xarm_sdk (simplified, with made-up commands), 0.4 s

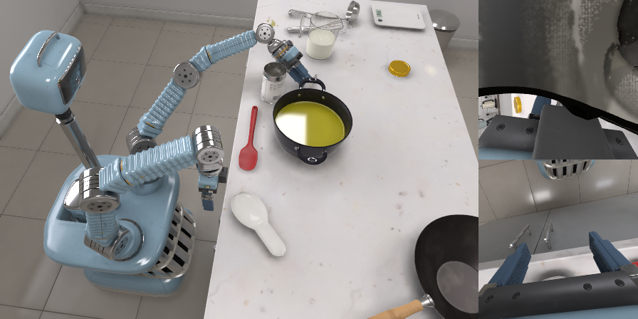R 413 -112 927, 0 0 -100, 0 100 0, 94. L 676 395 935, 75 -37 -55, -53 17 -83, 22. Camera 537 -614 1817, -5 57 -82, 99 12 2
right.set_servo_cartesian([413.3, -112.3, 926.7, -180.0, -0.1, 180.0])
right.set_gripper_position(850)
left.set_servo_cartesian([675.8, 395.2, 935.2, -123.6, -4.0, -113.5])
left.set_gripper_position(203)

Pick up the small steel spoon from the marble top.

right.set_servo_cartesian([413.4, -112.1, 926.6, -180.0, -0.1, 180.0])
left.set_servo_cartesian([698.0, 383.6, 923.3, -123.7, -4.1, -114.4])
